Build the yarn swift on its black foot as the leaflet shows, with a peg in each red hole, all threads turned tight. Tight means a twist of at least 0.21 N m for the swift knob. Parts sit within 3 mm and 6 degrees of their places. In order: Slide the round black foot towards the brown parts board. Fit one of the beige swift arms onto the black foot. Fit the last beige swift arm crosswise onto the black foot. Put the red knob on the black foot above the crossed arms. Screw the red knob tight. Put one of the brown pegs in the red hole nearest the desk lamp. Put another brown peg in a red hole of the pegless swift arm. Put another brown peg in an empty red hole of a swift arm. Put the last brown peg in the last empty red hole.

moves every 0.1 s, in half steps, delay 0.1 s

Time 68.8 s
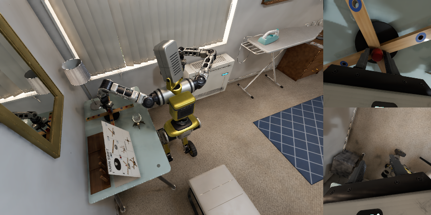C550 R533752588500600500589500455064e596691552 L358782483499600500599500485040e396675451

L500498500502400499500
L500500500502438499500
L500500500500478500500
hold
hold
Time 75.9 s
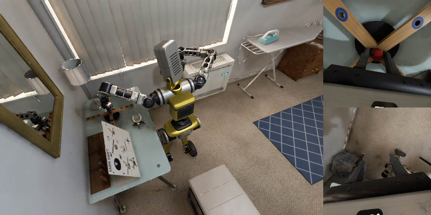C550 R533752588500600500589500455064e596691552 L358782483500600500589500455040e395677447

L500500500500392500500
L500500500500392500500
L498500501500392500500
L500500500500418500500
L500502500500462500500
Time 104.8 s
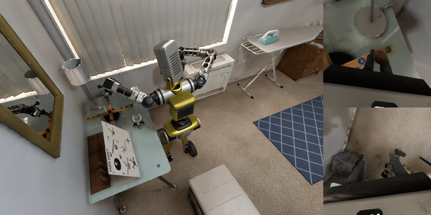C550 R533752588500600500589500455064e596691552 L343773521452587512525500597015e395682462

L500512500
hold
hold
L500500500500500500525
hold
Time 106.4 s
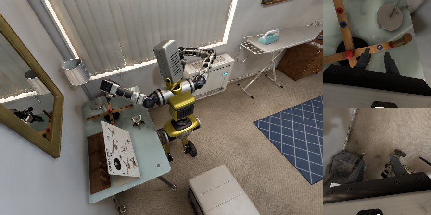C550 R533752588500600500589500455064e596691552 L355766502450587503505500600040e397673447

L479494406500462500500
L474494408499462498500
L470494410499462498500
L470494410498462501500
L470494410498462501500
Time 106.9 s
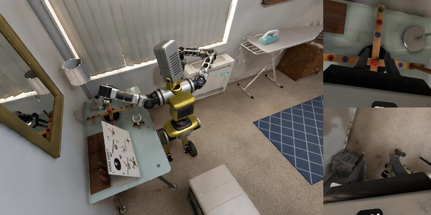C550 R533752588500600500589500455064e596691552 L349765477453587486470499595040e398672433

L470494410500462500500
L470494410500462500500e506494479
L472492412498462501500
L473492413498464501500
L475494412500464500500
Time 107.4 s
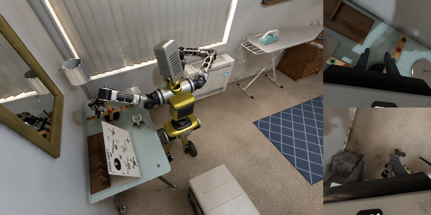C550 R533752588500600500589500455064e596691552 L341763452461587470438499579040e400671425

L478494410500462500500
L480494410499462498500
L483494410497464500500
L489496411498464501500
L495498409500462500500
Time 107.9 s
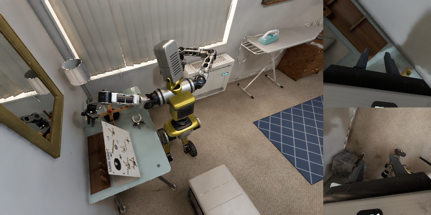C550 R533752588500600500589500455064e596691552 L335761430473587459417500555040e400673420

L502498408500462500500
L512498410498464501500
L521502413498464501500
L530506413500464500500e505498493
L538512417500462500500
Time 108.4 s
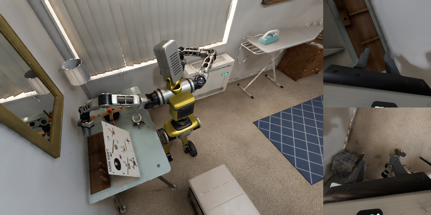C550 R533752588500600500589500455064e596691552 L337761403490587451402500520040e401674415

L545514422500462500500
L550516425500464500500
L554520427499464498500
L557522430499462498500
L556522433500462500500
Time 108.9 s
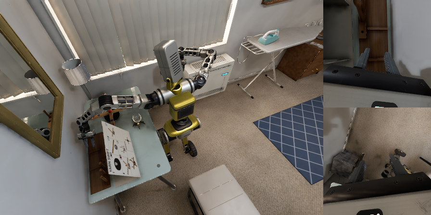C550 R533752588500600500589500455064e596691552 L349765381508587451401500484040e403674411

L555520432500464500500
L555520432500464500500
L553520436500466500500
L547518444500470500500
L535512458499476498500
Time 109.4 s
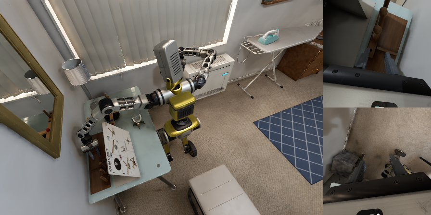C550 R533752588500600500589500455064e596691552 L363771364523587456411500454040e404678406

L518506478499488498500
hold
L500500500
hold
L503506497
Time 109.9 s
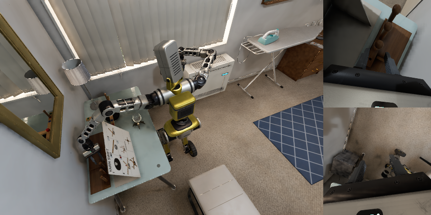C550 R533752588500600500589500455064e596691552 L369773357529587459418500442040e404680404

L510522490
L514538483
L515544480
L513540481
L510532487
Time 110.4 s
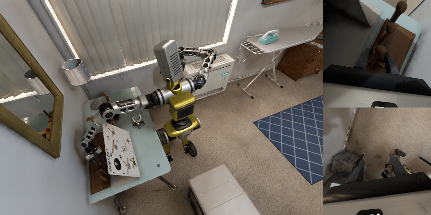C550 R533752588500600500589500455064e596691552 L372781353529587459418500442040e402684403

L505522491
hold
L502502499
hold
hold
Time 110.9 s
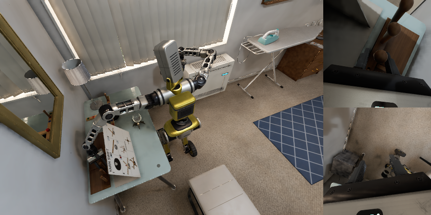C550 R533752588500600500589500455064e596691552 L374785351529587459418500442040e401688403

L500500500500500500460
hold
hold
hold
L500488500
L500458500
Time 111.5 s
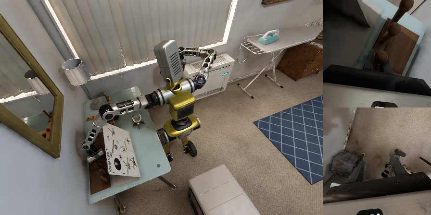C550 R533752588500600500589500455064e596691552 L374785351529587459418500442015e401688403

L493438511
L477444542
L459458570
L454464582500498500500
L453464585
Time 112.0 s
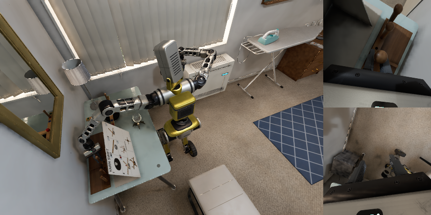C550 R533752588500600500589500455064e596691552 L369773360529587459418500442015e403679406

L457466592
L461468597
L468474599
L474482601
L480490605
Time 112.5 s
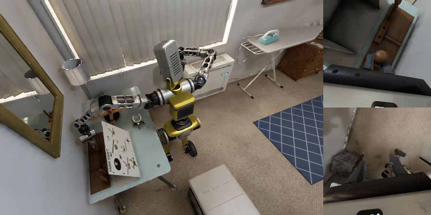C550 R533752588500600500589500455064e596691552 L357763385529587459419500442015e401676413

L485494608
L491496609500494500500
L498498611500488500500
L505498610502482499500
L515496609503476500500
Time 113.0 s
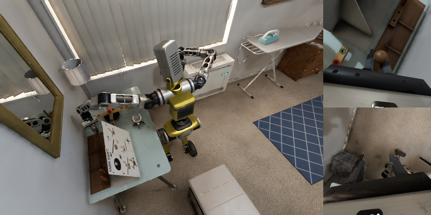C550 R533752588500600500589500455064e596691552 L354761415530586460421499439015e397677421

L526494608501472502500
L537492604500472500500
L547490601502472499500
L556488596503472500500
L562490594503472500500
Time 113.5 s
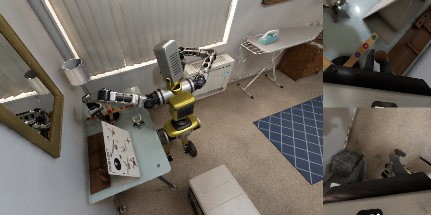C550 R533752588500600500589500455064e596691552 L362760444539586469439499421015e395677429

L562496594500472500500
L562502594500472500500
L562510594502472499500e504488536
L561518593502472499500
L558526592503472500500
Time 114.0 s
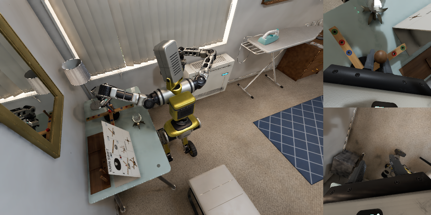C550 R533752588500600500589500455064e596691552 L379759470546587480461499408015e397673437

L556530591501474502500
L553532586501478502500
L547530576503484500500
L534522557503488500500
L516510529
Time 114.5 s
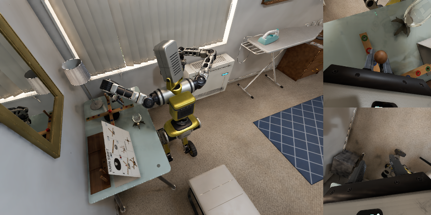C550 R533752588500600500589500455064e596691552 L393766491549587489480499402015e396674450

hold
hold
hold
hold
L499506498
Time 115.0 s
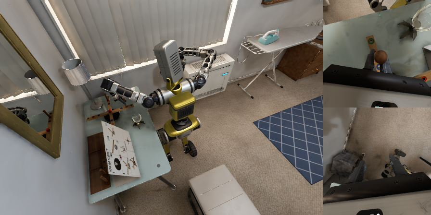C550 R533752588500600500589500455064e596691552 L397768497549587492484500401015e397674452

L500512497
L503514497
L509514498
L507514499
L500514500
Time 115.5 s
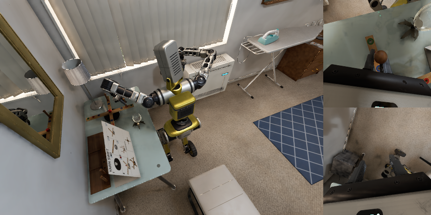C550 R533752588500600500589500455064e596691552 L398771496549587492484500401015e396675453

L497518500
L500518500
L500512500
hold
hold
hold
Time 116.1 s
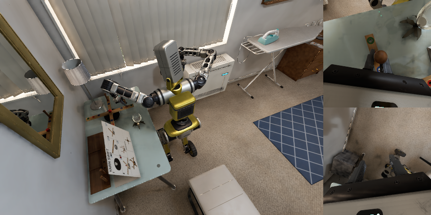C550 R533752588500600500589500455064e596691552 L398775496549587492484500401015e395678454

L500502500500500500525
hold
L500502500
hold
L493486501
L478462505
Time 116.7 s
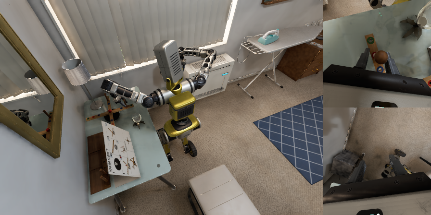C550 R533752588500600500589500455064e596691552 L397775496549587492484500401040e395678454

L463440505
L453424500
L444428482498502501500
L435446455498506501500
L434472430500510500500
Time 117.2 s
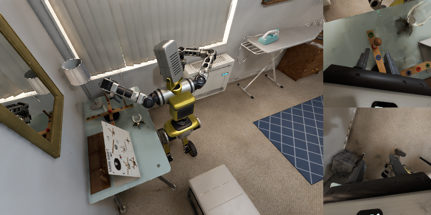C550 R533752588500600500589500455064e596691552 L387759495549587491483500401040e397674451

L439496413500514500500
L447510404499516498500
L453514402499516498500
L456514399500518500500e495512460
L457514398498518501500
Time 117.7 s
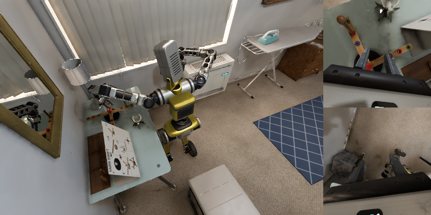C550 R533752588500600500589500455064e596691552 L371757472548587486471500404040e394677439

L459514399498518501500
L460516398500518500500
L463514396500518500500
L468514395498518501500
L471514395498518501500
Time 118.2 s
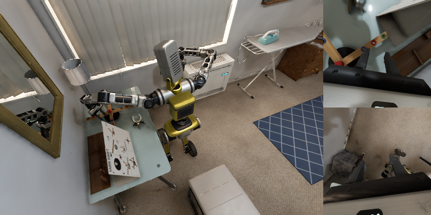C550 R533752588500600500589500455064e596691552 L361761447545587479457501410040e394681428

L475514394497516500500
L484514392499516498500
L491514391500518500500
L498514390498518501500
L506512391498518501500
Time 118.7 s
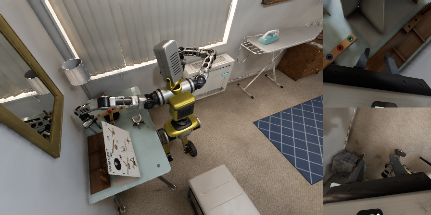C550 R533752588500600500589500455064e596691552 L354765415541587471442501419040e395684419

L513510393498518501500
L519510394500518500500
L525510394500516500500
L527512395498516501500
L531512397497516500500
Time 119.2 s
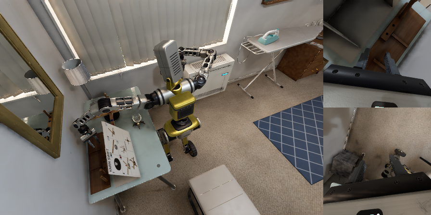C550 R533752588500600500589500455064e596691552 L358768385535587465429500429040e399681412

L536510398499514498500
L538510399500510500500
L542512400500506500500
L542510409
L536508421
